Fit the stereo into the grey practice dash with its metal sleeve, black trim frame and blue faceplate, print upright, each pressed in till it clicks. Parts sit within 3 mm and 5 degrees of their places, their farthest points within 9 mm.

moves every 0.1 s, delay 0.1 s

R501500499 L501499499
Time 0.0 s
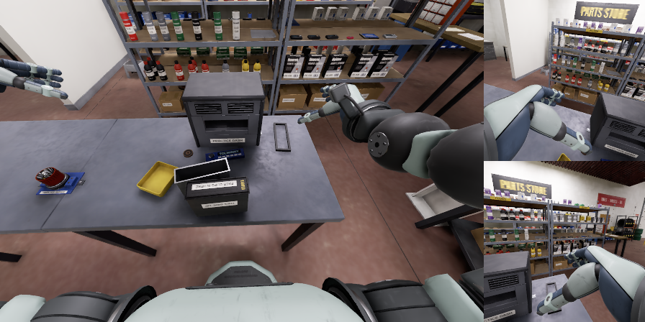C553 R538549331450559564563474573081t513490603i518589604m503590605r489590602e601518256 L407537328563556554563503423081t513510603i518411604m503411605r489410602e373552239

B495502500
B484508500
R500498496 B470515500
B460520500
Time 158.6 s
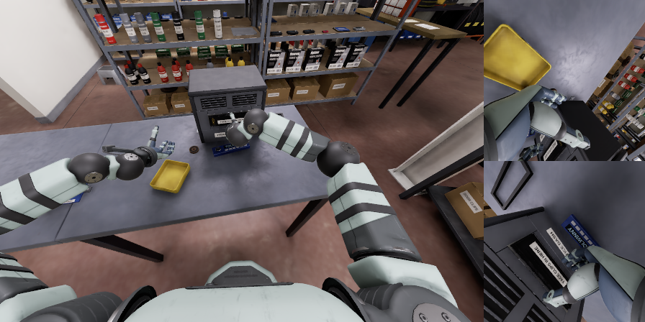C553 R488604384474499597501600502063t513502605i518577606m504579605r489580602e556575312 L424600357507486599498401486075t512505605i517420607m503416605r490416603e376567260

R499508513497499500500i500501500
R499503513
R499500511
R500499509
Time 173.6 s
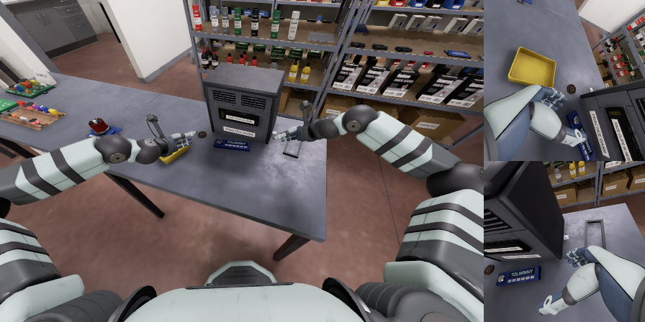C553 R535607366417555511543551575081t512490603i518589604m503590605r490590602e605566289 L449604364574523563560434454062t513498605i518424606m503424605r490423602e384561274

R518504512513473481500 L522504507504518520500
R518504513513473481500 L522505507504519520500
R517504514513474482500 L522504507505519521500
R516505514514474483500 L522505507505519520500
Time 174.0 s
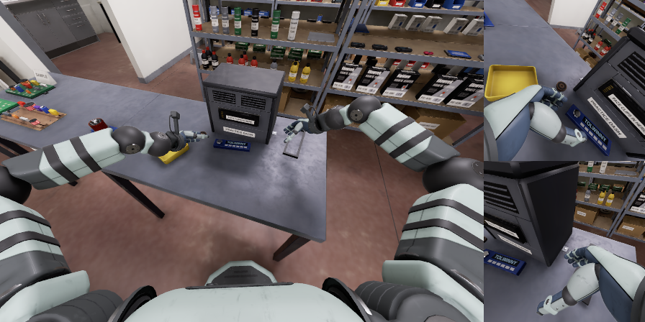C553 R544610371435576492520527594081t512490603i518589604m503590605r490590602e602564291 L458607366579543544561456434062t513498605i518424606m503424605r490423602e390559281

R516506515515474483500 L523505507505519520500
R515507515516474483500 L523506507505519520500
R514508515516474484500 L524506507505519520500
R514508514516475484500 L524507508505519520500
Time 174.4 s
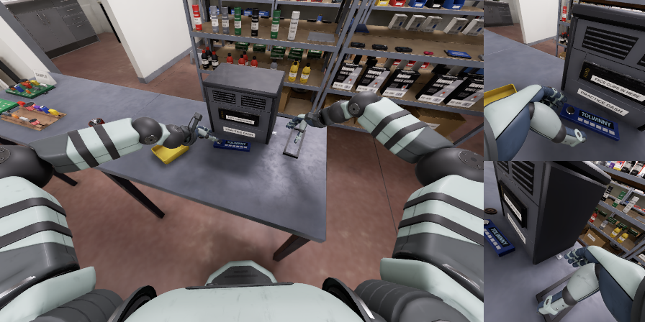C553 R551613378460591490485505599081t512490603i518589604m503590605r490590602e598561295 L468610369572564525549479415062t513498605i518424606m503424605r490423602e399555289

R513509514516474484500 L524507508505519520500
R512509513515474485500 L522507507505519519500
R510509511515473485500 L521508508504520519500
R508510509515473485500 L519510508503519518500e532500514
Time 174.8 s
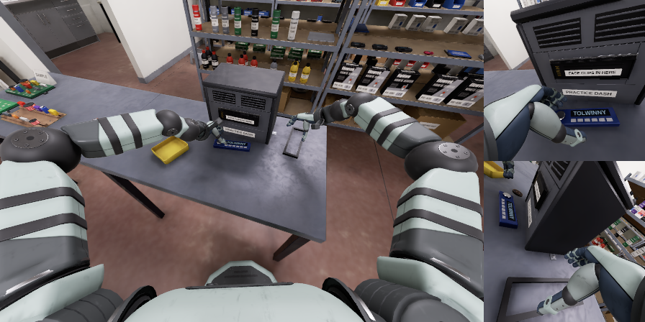C553 R558617385484599500448491585081t512490603i518589604m503590605r490590602e593560298 L477614373555582512526496404062t513498605i518424606m503424605r490423602e411551296

R506510507513474485500 L517510508502518516500e531503513
R503509503511476487500 L512510508501516514500
R500507500509479489500 L507509507500514512500
R499506498507483491500 L504508506499512509500
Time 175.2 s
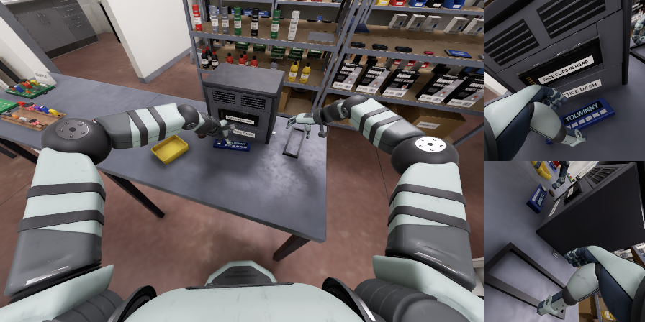C553 R561622389501599517418492557081t512490603i518589604m503590605r490590602e587560301 L484620377535593502499502400062t513498605i518424606m503424605r490423602e424551301

R499504497505487493500 L502506504499509506500
R499502497502493496500 L500503502499505503500
R499500498
R499499499500500500500
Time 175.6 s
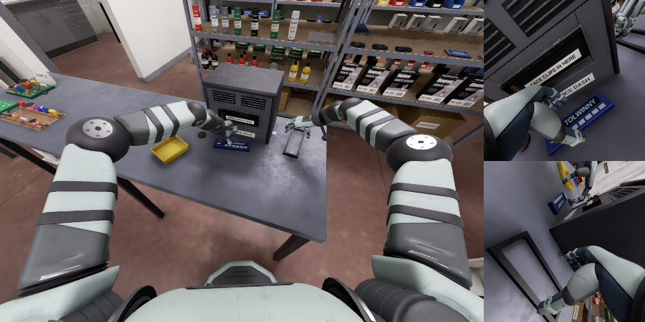C553 R562624389507597525408497539081t512490603i518589604m503590605r490590602e585560302 L485623379525597495485499401062t513498605i518424606m503424605r490423602e430551303

R499499498
hold
hold
R498499498 L498499498
R497499497 L497500498
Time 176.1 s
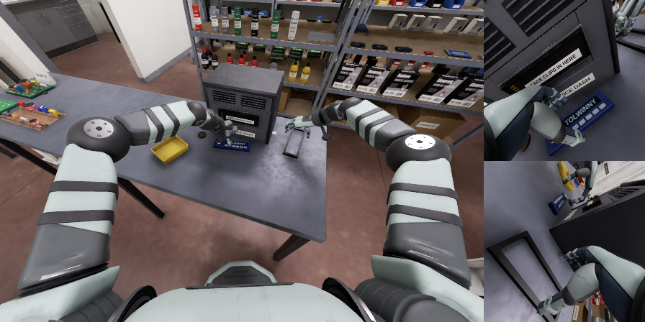C553 R562624390507597525408497539081t512490603i518589604m503590605r490590602e585560302 L485623379526597495485499401062t513498605i518424606m503424605r490423602e430551303

hold
hold
hold
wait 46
Rt500502501i500498501m500498500r500498500 L500507503t500498500i500502500m500502501r500502500
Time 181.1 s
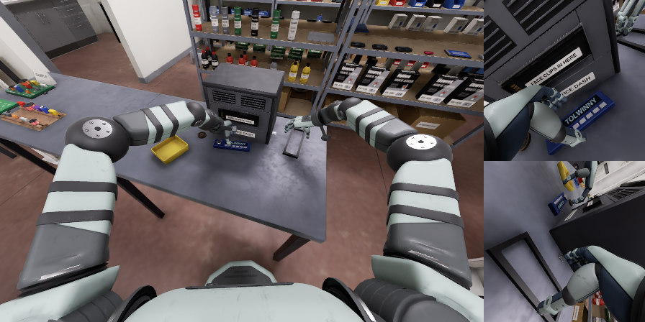C553 R561624389507597525408497539081t512490603i518589604m503590605r490590602e586560302 L485623379526597495485499401062t513498605i518424606m503424605r490423602e430551303

L501516507501500501500t500493500i499503500m500503500
R499499499i500499501 L501521506t500501500i500499500m500501500r500501500
L500522503t500498500i500501500m500501500r500501500
L499519500t500502500i500500499m500499500
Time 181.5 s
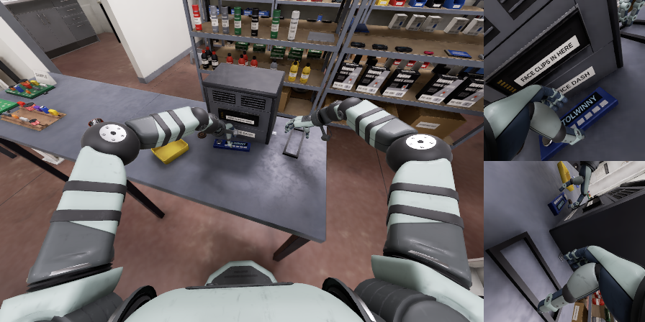C553 R561624389507597525408497539081t512491604i518588605m503588605r490588602e585560302 L485630382525597496485500401058t513495605i518425606m503426605r490424602e433555304

L499513498
L499507498
hold
hold
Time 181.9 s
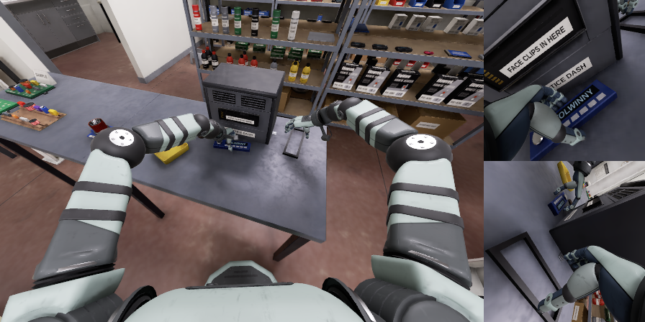C553 R561624389507597525408497539081t512492604i518588605m503588605r490588602e586560302 L485635382525597496485500401058t513496605i518426605m503425605r490425602e433559305

hold
Lt500498500i500505501m500504500r500503500
Lt500495500i500509501m500507500r500506500
Lt500492499i500511500m500510500r500509500
Lt500490500i500504500m500505500
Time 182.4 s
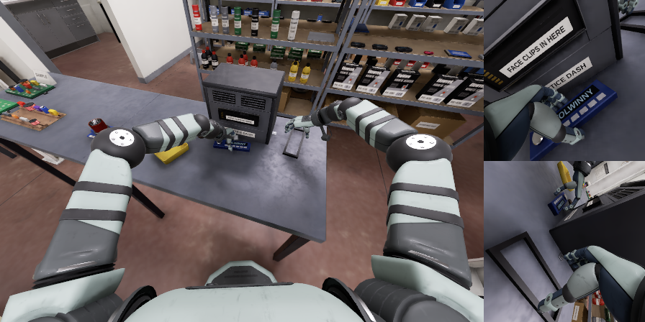C553 R561624389507597525408497539081t512492604i518588605m503588605r490588602e586560302 L485635382525597496485500401050t513493605i518432606m503430605r490429602e433560305

Lt500497500i500499500m500505500r500505500
Lt500495500i500505500m500502500r500506500
Lt501480496i500514497m500506498r500503499
Lt503466490i499520495m500509497r500505499
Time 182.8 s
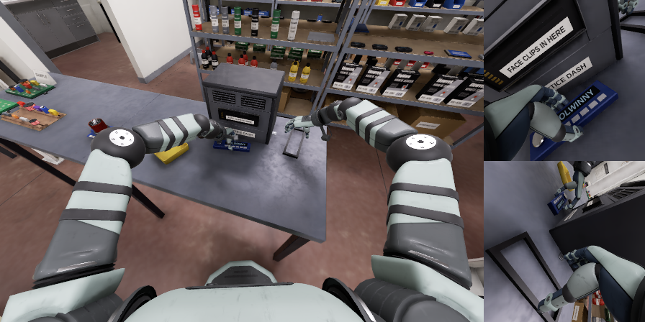C553 R561624389507597525408497539081t512492604i518588605m503588605r490588602e586560302 L485635382525597496485500401042t513489605i518435606m503435605r490436603e433559305

Lt503463487i499521494m500510497r500506499
Lt503462486i499523493m500512497
Lt502463487i500523494
Lt501466489i500521495m501511498
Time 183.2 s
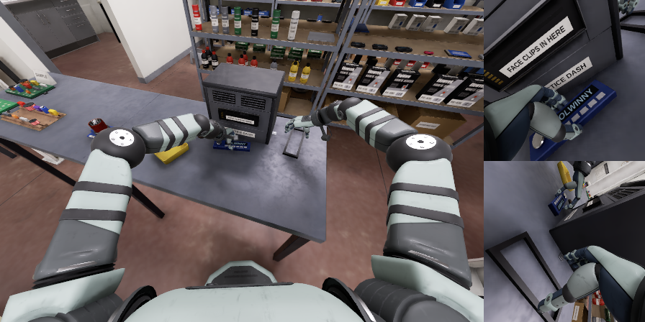C553 R561624389507597525408497539081t512492604i518588605m503588605r490588602e586560302 L485635382525597496485500401039t514487604i517436605m503436605r489436602e433560305

L499499499t500472492i500518496m501508498r501504499
L498495495t501465488i500522494m501511497r501505499
L498487486500501500500t501463487i500523494
L498483481500507500500
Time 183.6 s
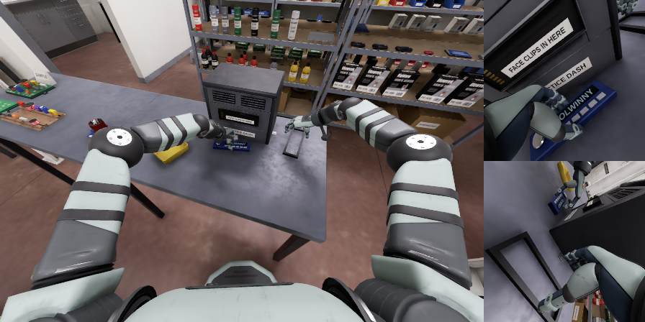C553 R561624389507597525408497539081t512492604i518588605m503588605r490588602e585560302 L485634380525597496485500401039t514487605i517436605m503436605r490436602e433559305

L498486481500517500500
L498491482499525500500
L499494481499528500500
L500495479500529500500
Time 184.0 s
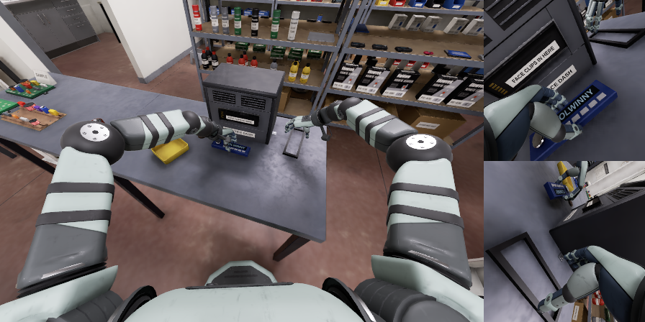C553 R561624389507597525408497539081t512492604i518588605m503588605r490588602e586560302 L485629373522597489459499409039t513487605i517436605m503436605r490436602e426554303

L501495478500529500500e495502499
L502496478500529500500
L503498479500529500500
L503498480500528500500
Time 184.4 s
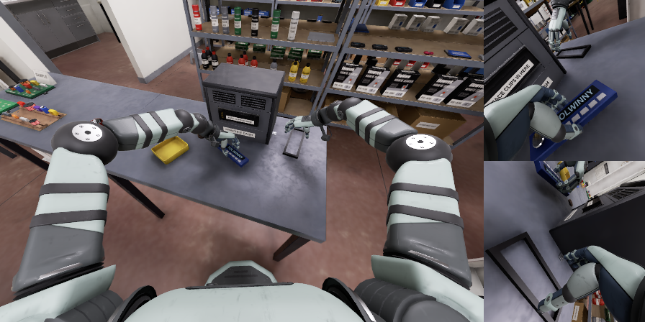C553 R561624389507597525408497539081t512492604i518588605m503588605r490588602e586560302 L485628363516597481424499435039t513487605i517436605m503436605r490436602e424553302

L503500480499528500500
L503501482499528500500
L503502483500529500500
L503503485500528500500
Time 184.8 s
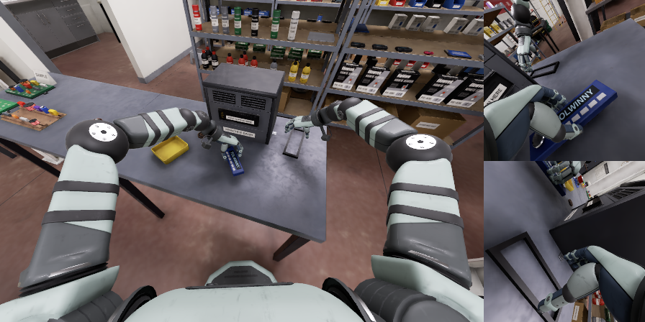C553 R561624389507597525408497539081t512492604i518588605m503588605r490588602e586560302 L487628356506597475404499473039t513487605i517436605m503436605r490436602e428553303

L504504486499528500500
L503505489499526500500
L502505491500522500500
L501506493500517500500
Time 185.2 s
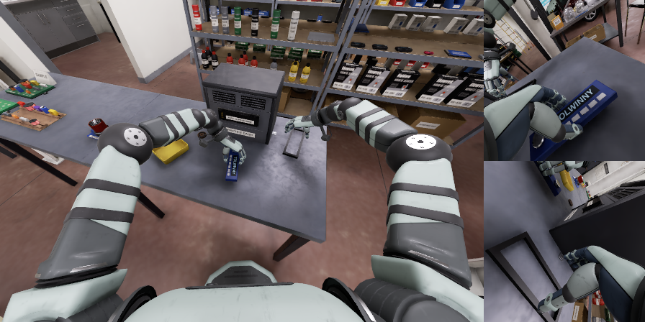C553 R561624389507597525408497539081t512492604i518588605m503588605r490588602e585560302 L488630351496597474401500513039t513487605i517436605m503436605r490436602e438557305

L501508495500512500500t501462487
L500509496500507500500
L500507497
L499505498
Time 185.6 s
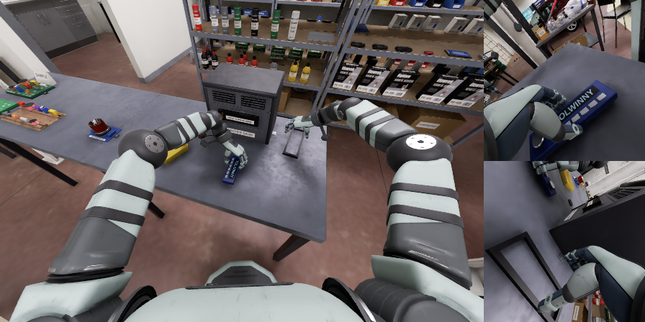C553 R561624389507597525408497539081t512492604i518588605m503588605r490588602e585560302 L488634350492597475404500528039t513487605i517436605m503436605r490436602e444562306

L499504498
L499502498
L499501498
hold
hold
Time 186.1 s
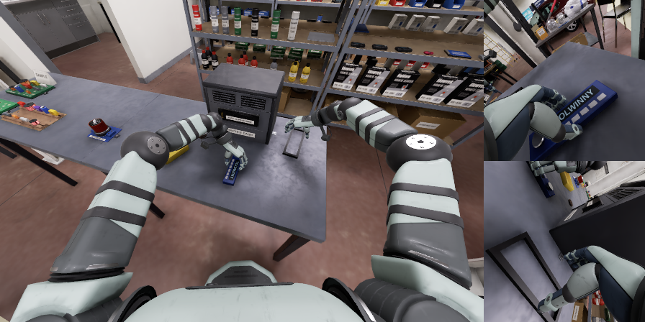C553 R561624389507597525408497539081t512492604i518588605m503588605r490588602e585560302 L488635350492597475404500528039t513487605i517436605m503436605r490436602e445563306

L499499498
hold
hold
hold
L499499498
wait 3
Lt500472492i500516496m500508498r500504499
Lt500492499i500505499m500502499r500501500
Lt500501500i500499500m500499500r500499500
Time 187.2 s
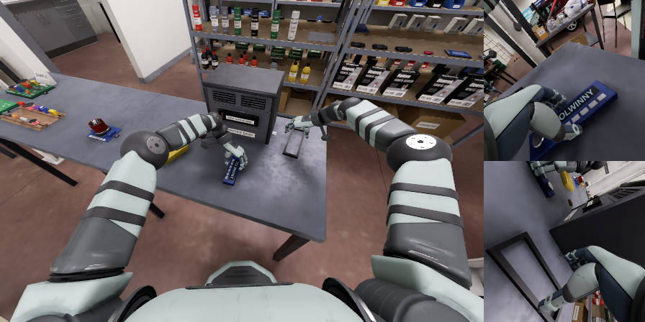C553 R561624389507597525408497539081t512492604i518588605m503588605r490588602e585560302 L488635350492597475404499528039t513488605i518436605m503436605r490436602e445563306

hold
Li500499500m500499500r500499500
Lt500499500i500499500m500499500r500499500
Lt500502500i500497500m500497500r500496500
Lt500506499i500493500m500493500r500493500
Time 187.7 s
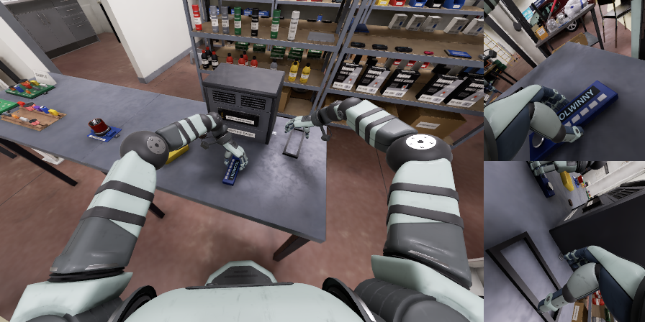C553 R561624389507597525408497539081t512492604i518588605m503588605r490588602e585560302 L488635350492597475404499528044t513490605i518434605m503434605r490434602e445563306

Lt500508499i500491500m500491500r500491500
Lt500505500m500493500
Lt500502500i500497500m500497500r500497500
Lt500499500
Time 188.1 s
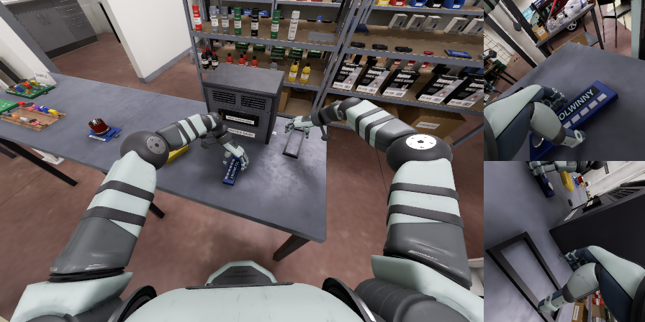C553 R561624389507597525408497539081t512492604i518588605m503588605r490588602e585560302 L488635350492597475404499528059t513497604i518425605m503425605r490425602e445563306

Lt500499500
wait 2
L498492498t500502500i500499500m500498500r500498500
L497483498t500505500i500495500m500495500r500494500
L496473498500498500500t500505500i500495500m500495500
L494469498500496499500
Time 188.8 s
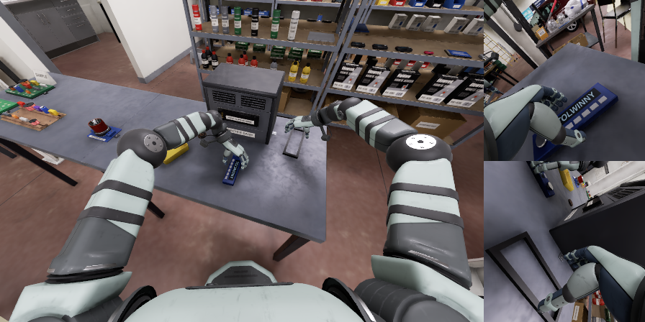C553 R561624389507597525408497539081t512492604i518588605m503588605r490588602e585560302 L488632350492597475404499528063t512498604i518423606m503423605r490423602e444561306

L492471498500491497500
L489477498499486495500
L486480498499483495500
L483480498499482495500
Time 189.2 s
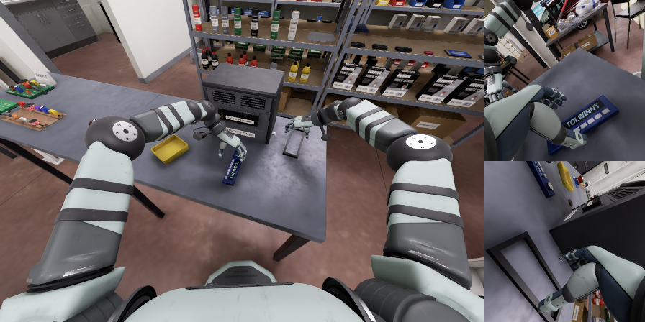C553 R561624389507597525408497539081t512492604i518588605m503588605r490588602e585560302 L485620349499597474401503515069t512502604i518420606m503420605r490419602e435551304

L479481496499483494500
L475482496499482494500
L470483496499482495500
R500500498 L465484496499483495500
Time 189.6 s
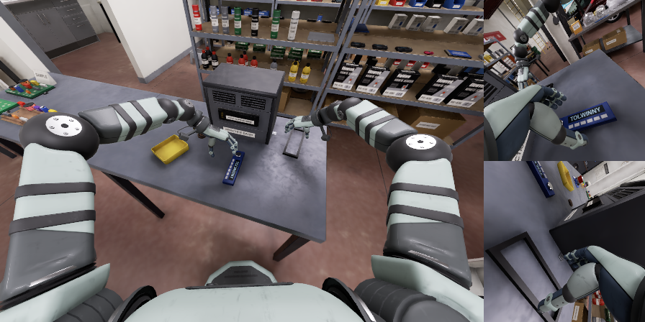C553 R561624389507597525408497539081t512492604i518588605m503588605r490588602e586560302 L478612348514596475401511489069t512502604i518420606m503420605r490419602e418545297

R501505499 L460486495499483494500
R502511499500501500500 L455487495499483495500
R502516499 L451488495499484495500
R502517499 L449490494499485495500e466507471
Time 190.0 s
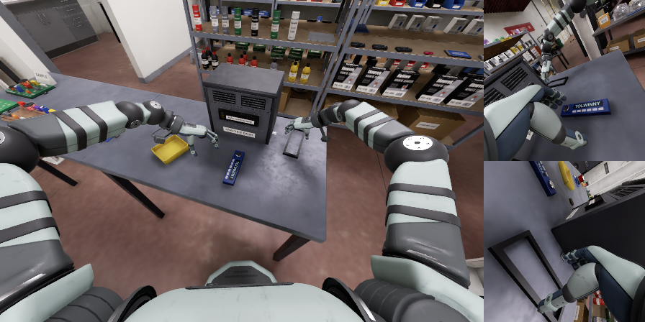C553 R562627390507597524408497540081t512492604i518588605m503588605r490588602e586562303 L462606347527594479409518463069t512502604i518420606m503420605r490419602e401543286

R501517498 L452493494499487496500e471509473
R500514498 L457495495499489497500
R500511499 L464496496499492498500
R500509499 L472496496500494499500
